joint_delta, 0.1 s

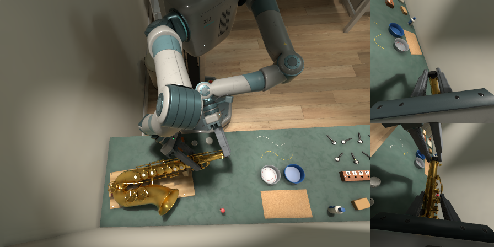R joints 118 21 139 138 122 94 -48, 501 -421 181, 85 25 -47, 52 -56 65, 49. L joints 78 -19 -96 100 -164 101 164, 547 -304 226, 86 -25 -45, 29 -48 83, 29. Torso joints 701. Camera 641 -520 1058, -33 18 -93, 62 78 -7

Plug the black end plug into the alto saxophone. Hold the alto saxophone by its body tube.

R500501498499499500500489 L498493498492499497499471
